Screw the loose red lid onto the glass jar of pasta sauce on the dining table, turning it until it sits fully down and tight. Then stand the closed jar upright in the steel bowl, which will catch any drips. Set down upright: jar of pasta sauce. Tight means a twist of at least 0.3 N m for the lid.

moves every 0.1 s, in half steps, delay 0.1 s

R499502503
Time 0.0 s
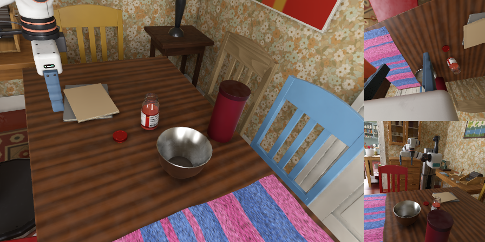C540 R437589374500600500453500588096e382558341

R498496501e500494500
R498484501e500484500
R499468503e498464501
R499456503e493440504
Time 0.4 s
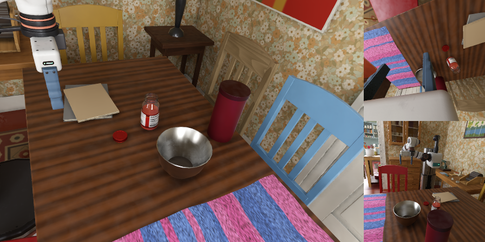C540 R437586373500600500453500588096e382556341

R497446504e484416508
R499450503e489428508
R499458503e498452501
R501464502e504466498
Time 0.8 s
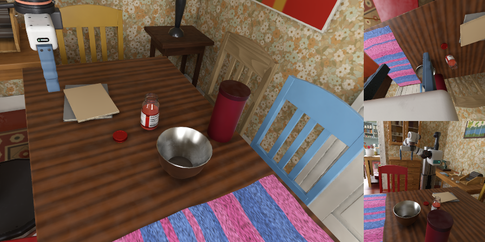C540 R437575374500600499453500588096e380541343

R501462502e502462499
R499464503e507474496
R497476504e518506491
Re512516493
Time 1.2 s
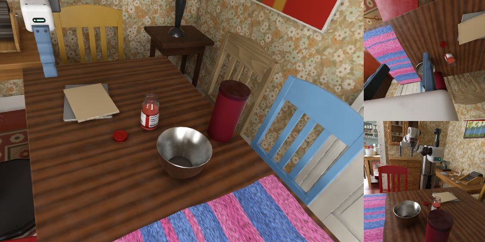C540 R437566374500600499453500588096e380534342

hold
hold
hold
R496500502
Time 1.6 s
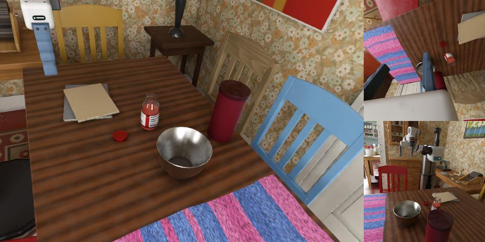C540 R438566374500600500453500588096e382536341

hold
R504504503501496497500
R515508503503490496500
R527514504505484493500
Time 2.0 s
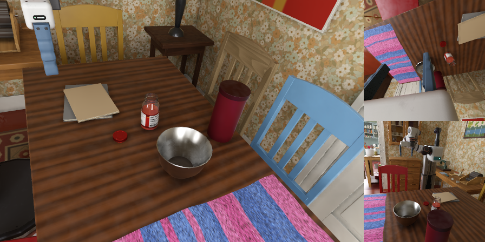C540 R438567374501600500451500587096e383537341

R540518506507478487500
R554524508509470482500
R565530508508462477500
R575538513507456474500e530562509
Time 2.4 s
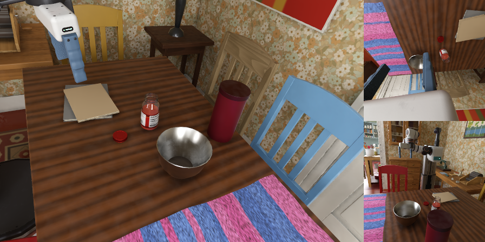C540 R448571375510599507434501576096e386543342

R583544515505452470500e533574514
R586550518500450466500e535580524
R588560521497448463500e533586532
R587568524491444462500e532588544
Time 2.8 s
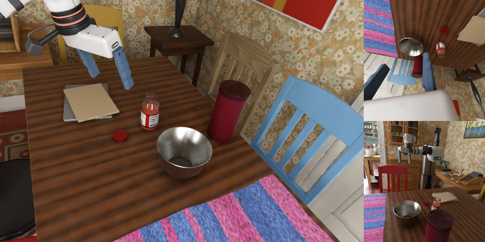C540 R466581377527595517413517546096e394559345

R583574529484444461500
R576580537478444462500
R566586544470442464500
R555590552463442465500
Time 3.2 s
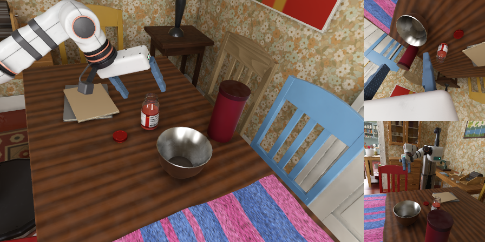C540 R483597384543588521410543503096e400579357

R542592562459442470500
R529590568454440472500
R518584577451440476500
R507576582450440479500
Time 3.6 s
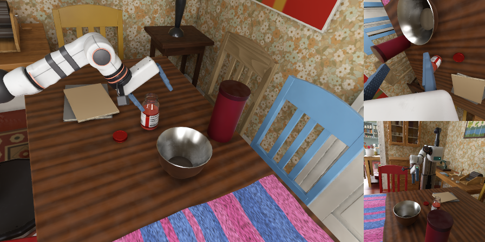C540 R492617398553584516432553450096e401596376

R496566586451440480500
R488554588453444484500
R484544585454446486500
R481532580458450488500
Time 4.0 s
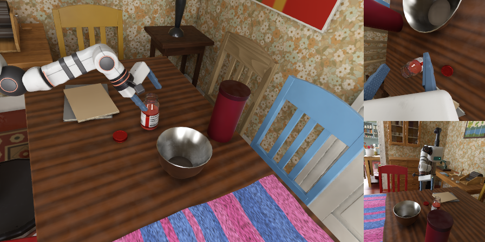C540 R491630417557581510469533411096e397606397

R480524574463456490500
R480516565469462492500
R482512552476470492500
R487508539482478496500
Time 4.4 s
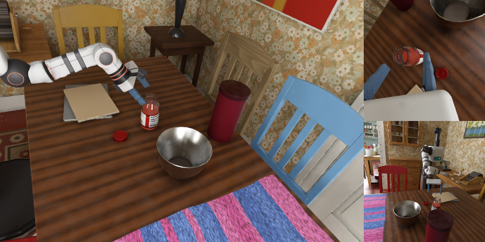C540 R488635432560579507502507400096e392608411

R491504525490486498500
R495502512496494497500
hold
R497500499500500500500
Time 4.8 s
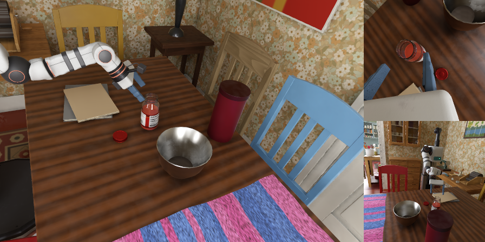C540 R486636437561579507511500401096e390608415

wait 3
R496500502
hold
hold
R498504501
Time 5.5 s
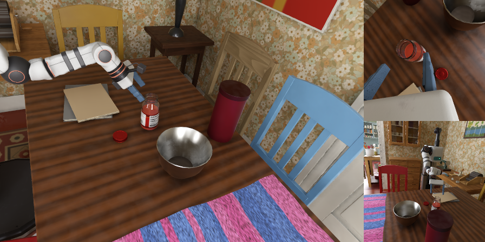C540 R486636436561579507511500401096e389608415

R506522503
R517544507
R525562509
R531568511
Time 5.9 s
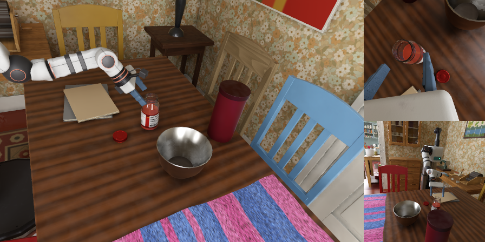C540 R489642437561579506511500401096e391607416

R532560510
R528544510
R515528512
R507514514
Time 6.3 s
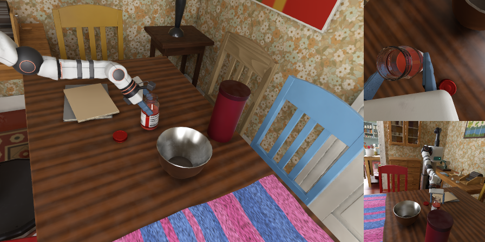C540 R496654439561579506511499401096e397600419

R501506511
hold
hold
R498500501500500500460
R498500501500500500460
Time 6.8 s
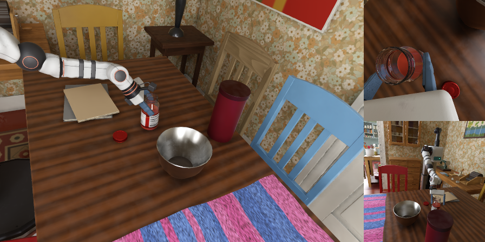C540 R496655441561579507511500401096e399598421

R498500501500500500460
R498500501500500500460
R498500501500500500490
R498500501500500500490
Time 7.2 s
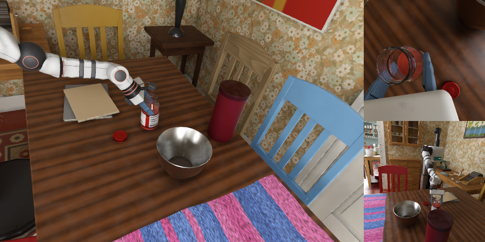C540 R496655441561579507511500401074e400597421

R498500501500500500490
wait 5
R496486493
R492472481
R487464457
R476464433501498497500
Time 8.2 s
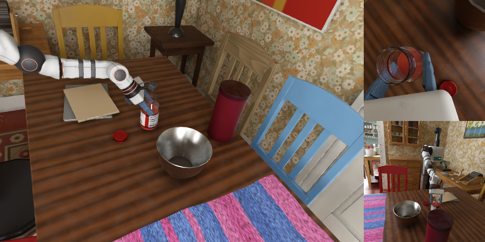C540 R496653439560580506511499401074e398600419

R471470420501498497500
R472476417
R473484419499500498500
R473488419499498498500
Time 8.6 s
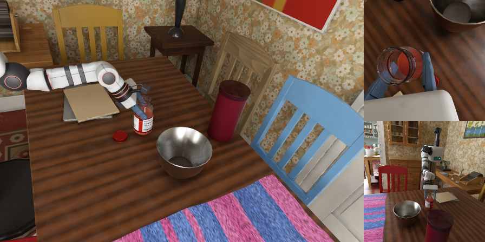C540 R490648423560579508513500401074e391609405

R472492417501498497500
R471494416
R471496416
R471498416499498498500
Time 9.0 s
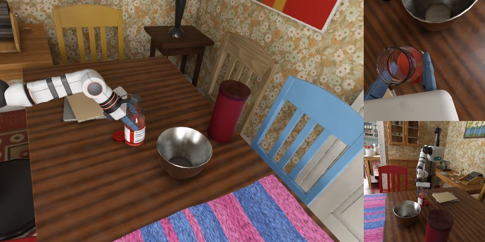C540 R485647405560579509514500401074e385612386

R471500416
R471502416
R472506417500498500500
R471510420
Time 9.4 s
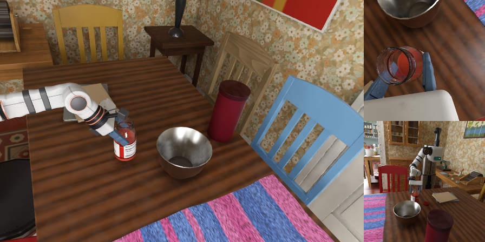C540 R479648386561579510516500401074e380605363

R473512424
R475512432499498498500
R482514453
R489516474498500501500
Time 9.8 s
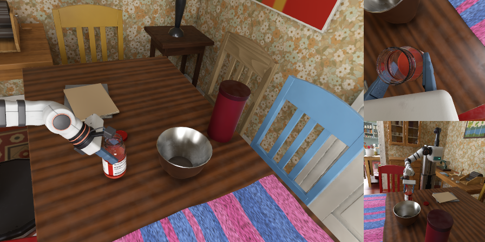C540 R474651369561579511518500402074e376590346

R494516489
R496516497
R496510502
hold
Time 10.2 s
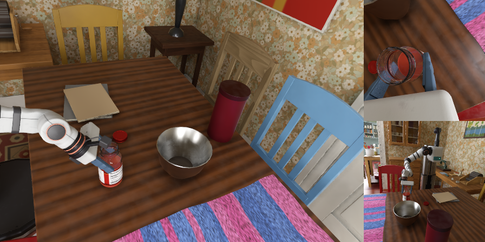C540 R472655365560579510518499402074e375591347

hold
hold
R499502503502500499522
hold
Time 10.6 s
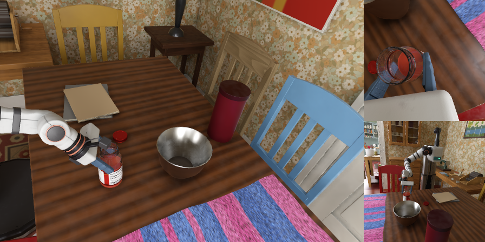C540 R472655365561579510517499402074e375591347

hold
hold
R501498502
R508486498500498500500
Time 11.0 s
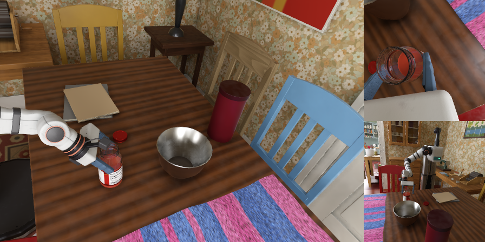C540 R472655365561579511517500402096e375592347

R520468494500496500500
R535444502499494503500
R546426519499492503500
R535432540498498505500
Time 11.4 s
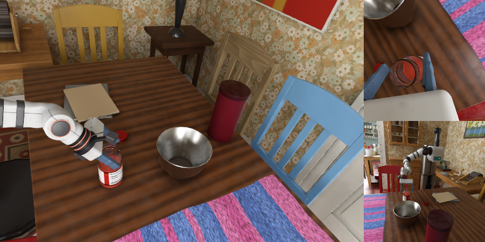C540 R478646365560579513521500402096e379586345

R516448560497506511500
R488472581498514517500
R468492598498522522500
R459504603497526524500
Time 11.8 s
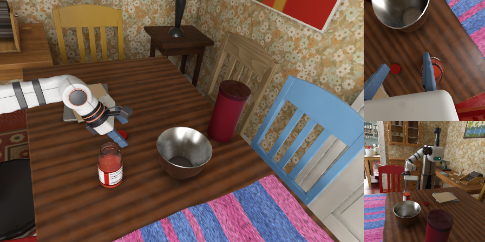C540 R480636379552585508514501401096e385592353

R456510605496528527500
R457524598499530532500
R459540589503530535500
R462556579504530538500
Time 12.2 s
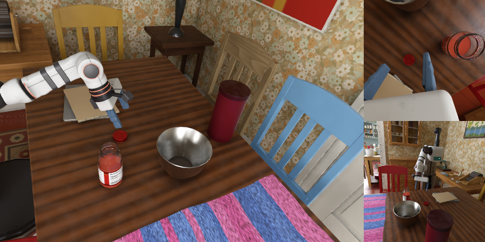C540 R471640401533594498492500400096e389609383

R466566568506530537500
R472562551506524533500
R479552534507518526500
R486538521507512517500
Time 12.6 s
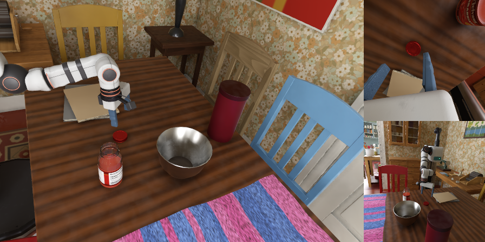C540 R465653414507600497473499404096e394608402

R490524515505508509500
R495510507502504504500
R496504502
hold
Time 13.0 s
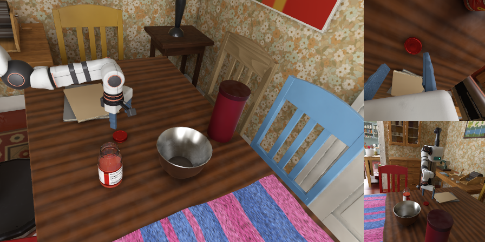C540 R463657417500600500467500405096e396605405

hold
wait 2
R498524501500500500486
R499550503
R499568503500502500500
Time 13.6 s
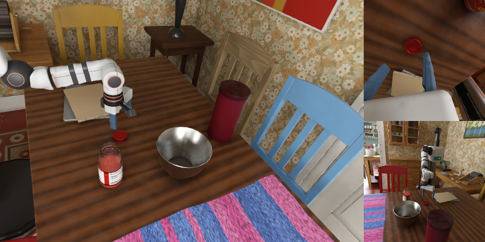C540 R463659417500600500467500405096e396605406

R500574504
R498566505501502497500
R499550507
R502534508
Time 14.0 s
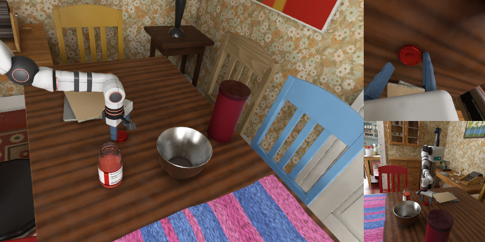C540 R463674417499600500466499406082e398603409

R504518512
R502508508
hold
hold
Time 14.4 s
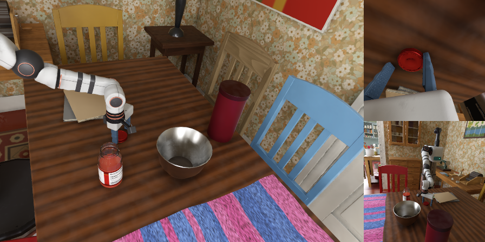C540 R464679419500600500466500406082e401599412

R498500501500500500460
R498500501500500500460
R499502503500500500460
R498502501500500500460
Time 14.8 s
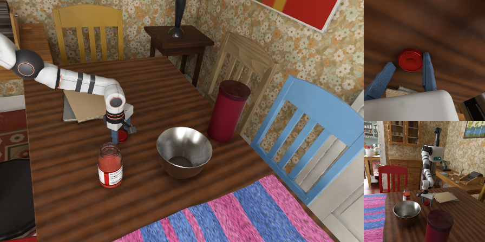C540 R464679419500600500466500406069e401599412

R498502501500500500490
R498502501500500500490
R498502501500500500490
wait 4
R500478496500498500500
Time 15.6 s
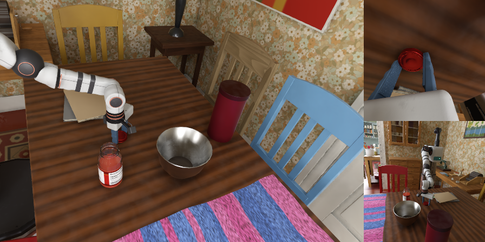C540 R464679419500600500466500406059e402599412

R501450486500496500500
R503426467500494500500
R503410451500490500500
R506402443498488501500
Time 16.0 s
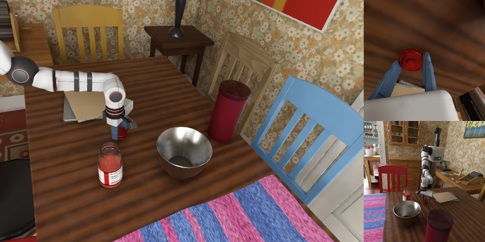C540 R465669415500600500469500405059e398604406

R509400439498486501500
R508404435499486503500
R507414428499486503500
R507426419498488501500
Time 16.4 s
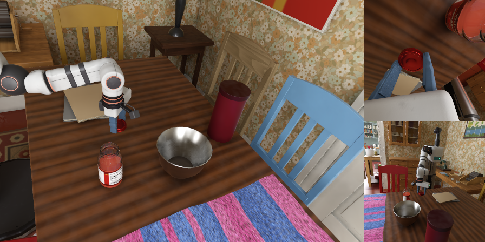C540 R466648402500600500479500402059e399603394

R505440416500488500500
R504460426500488500500
R504474439500492500500
R502486456498494501500
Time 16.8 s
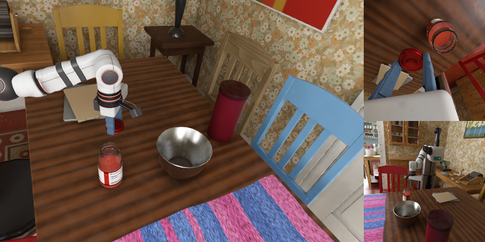C540 R468635385500600501489501401059e402597380

R499492473
R498496488
R498500496
hold
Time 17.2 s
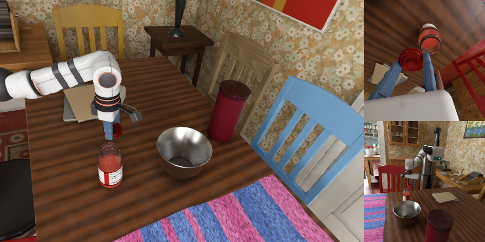C540 R469633378500600500491500400059e402595376

hold
R496506480499500489500
R494510458498500479500
R490512451499500476500
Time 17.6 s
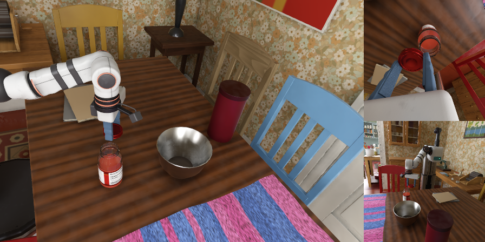C540 R469633376502600499491499400059e401595373

R490514455500500479500
R494516472501500488500
R497514486500500496500
R497514495
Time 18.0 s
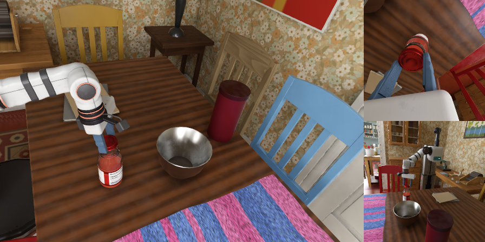C540 R467636367517599499491500400059e391590356

R499514498
R506510499
R512504498
R509504500501500511500
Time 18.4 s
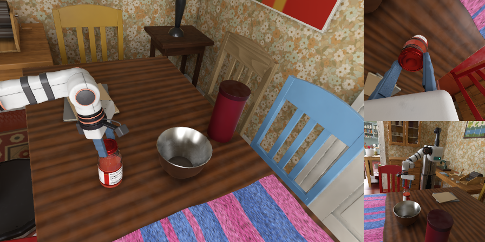C540 R468639366517599499491500400059e391591356

R504508498500500522500
R501512502500500522500
R497514504499500519500
R496516500
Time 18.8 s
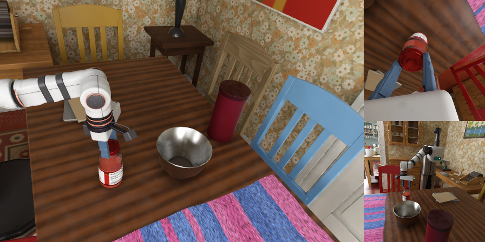C540 R469639366505600501491502400059e399593367

R496520500
R495518498
hold
R497516499495500503500
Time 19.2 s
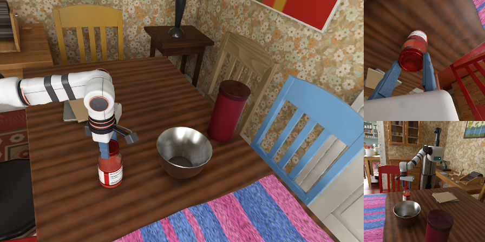C540 R468640366501600502491502400059e400593370

hold
hold
R496508502
R496504502495500503519
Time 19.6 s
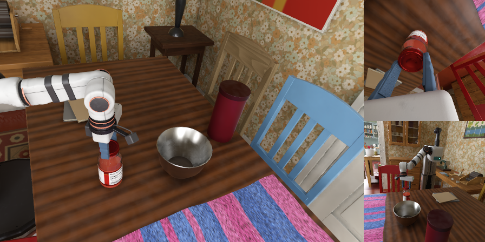C540 R469640366501600502491502400059e401593370

R496502502
R498500501
R496484497
R496474497499498498500
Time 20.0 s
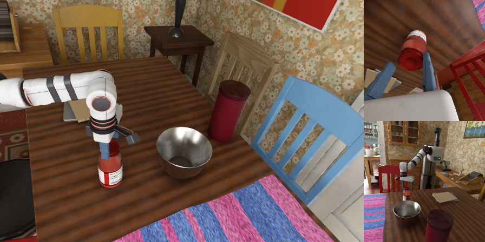C540 R469641366499600500491500400078e401593370

R496480505
R498488513500498500500
R500496518
R500500518500498500500
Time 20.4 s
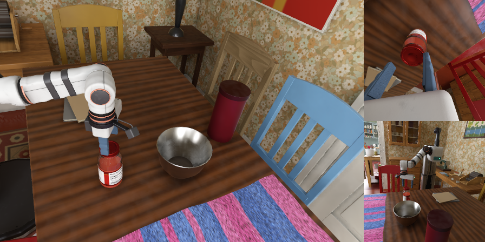C540 R468636367500600500493500400078e401592369

hold
hold
hold
R498500501500500500460
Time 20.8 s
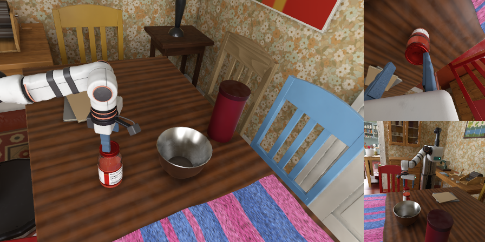C540 R469636369500600500494500400078e401593371

R496500502500500500460
R496502502500500500460
hold
R498500501500500500475
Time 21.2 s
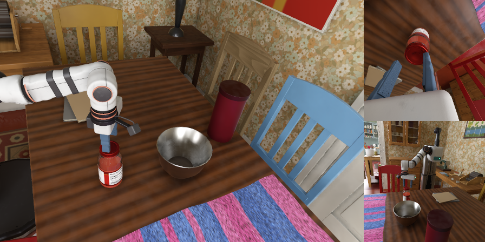C540 R469636369500600500494500400048e401593371

hold
R498506501
R498516501
R496518502
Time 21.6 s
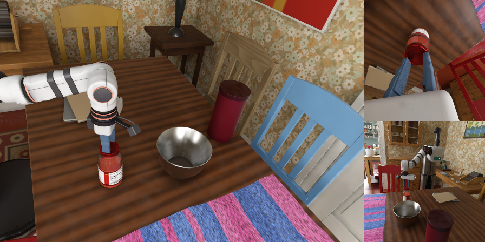C540 R469637369500600500494500400036e401593371

R496510502
hold
hold
R497510504
R497518504
